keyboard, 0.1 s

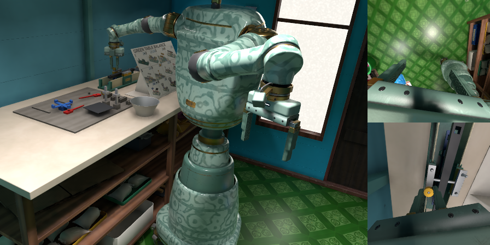R -391 498 1959, 0 100 0, 99 0 -11, 22. L 217 334 681, 0 100 0, -64 0 77, 110. Base. Camera 603, 3 39 92, 100 -7 0

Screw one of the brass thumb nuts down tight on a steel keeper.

R> e12 x4
